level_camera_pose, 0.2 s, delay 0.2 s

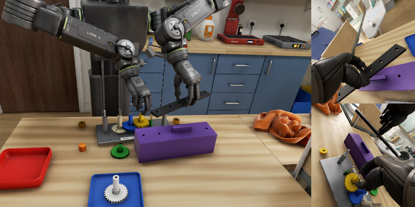R -21 388 686, 0 100 0, 67 0 -74, 21, tips 12 23 105, 20 56 106, 5 56 105, -8 33 55, -18 33 50. L 104 304 605, 0 100 0, -67 0 74, 23, tips 12 -22 104, 21 -57 105, 5 -58 105, -9 -36 47, -18 -35 43. Base. Camera 481, 3 47 88, 100 -7 0
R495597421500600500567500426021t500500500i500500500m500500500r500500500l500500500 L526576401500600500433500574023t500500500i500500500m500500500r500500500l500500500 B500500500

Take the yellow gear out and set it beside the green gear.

R495601421500600500567500426000t500509499i500489499m500491499 L526576401500600500433500574008t501483495i499509498m500509497
